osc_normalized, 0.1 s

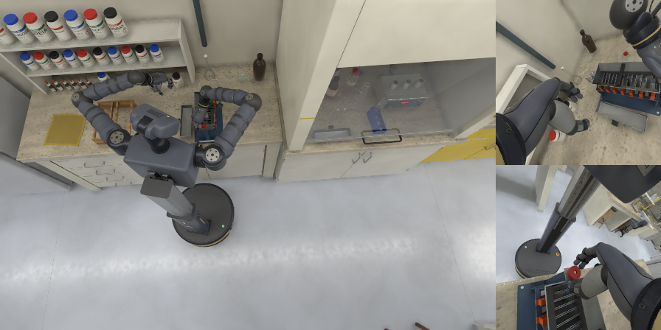R 372 -56 222, 0 0 -100, -92 38 0, 37, tips 16 21 124, 24 73 125, 6 72 125, -10 41 62, -21 39 58. L 470 159 384, 0 0 -100, -87 50 0, 46, tips 15 -16 124, 24 -77 126, 7 -77 125, -10 -40 66, -21 -39 60. Base. Camera -382 -475 1690, 35 7 -93, 18 -98 -1

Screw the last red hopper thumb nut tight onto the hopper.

[-0.005, -0.006, -0.002, 0.004, 0.008, 0.248, 0.22, 0.000, 0.000, 0.000, 0.000, 0.000, 0.000, 0.000, 0.000, 0.000, 0.000, 0.000, 0.000, 0.000, 0.000, 0.000, 0.000, 0.000, 0.000, 0.000, 0.000, 0.000, 0.05, 0.000, 0.000, 0.000, 0.000, 0.000, 0.000, 0.000, 0.000, 0.000, 0.000, 0.000, 0.000, 0.000, 0.000, 0.000, 0.000, 0.000, 0.000]
